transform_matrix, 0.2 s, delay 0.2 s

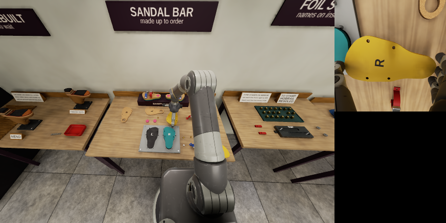R 663 85 885, 1 0 -100, 99 -14 1, 152, tips 0 -110 165, 30 104 169, 0 109 166, -30 104 169. Base. Camera 18 156 1701, 65 -1 -76, -1 -100 0
matrix: 0.137 0.990 0.011 0.663 0.991 -0.137 0.002 0.085 0.004 0.011 -1.000 0.885; gripper: 0.152; thumb: 0.000 -0.110 0.165; index: 0.030 0.104 0.169; middle: 0.000 0.109 0.166; ring: -0.030 0.104 0.169
base: 0.000 0.000 0.000

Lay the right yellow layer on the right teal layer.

matrix: 0.711 0.703 -0.001 0.618 0.703 -0.711 0.001 0.101 0.000 -0.001 -1.000 0.898; thumb: 0.000 -0.104 0.168; middle: 0.000 0.102 0.171
